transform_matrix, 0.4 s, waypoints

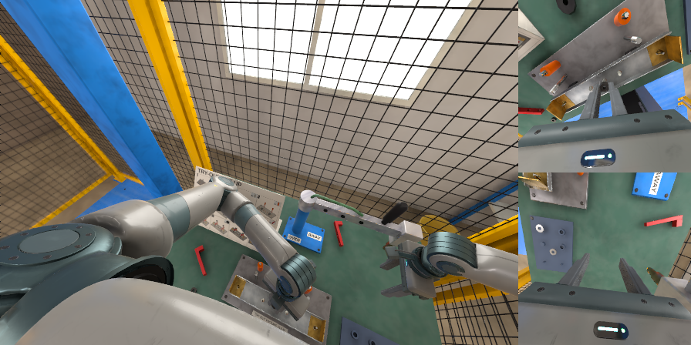R 407 -305 1012, 0 1 -100, 100 -1 0, 72. L 210 8 948, -18 8 -98, -39 -92 -1, 20. Base. Camera 129 29 1668, 63 27 -73, 39 -92 0
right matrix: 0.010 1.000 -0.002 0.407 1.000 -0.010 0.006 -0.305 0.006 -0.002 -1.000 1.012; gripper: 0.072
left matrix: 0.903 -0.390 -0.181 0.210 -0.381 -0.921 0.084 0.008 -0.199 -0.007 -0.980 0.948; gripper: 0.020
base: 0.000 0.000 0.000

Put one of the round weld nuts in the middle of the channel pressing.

left matrix: 0.903 -0.390 -0.180 0.210 -0.382 -0.921 0.081 0.009 -0.197 -0.004 -0.980 0.931; gripper: 0.000
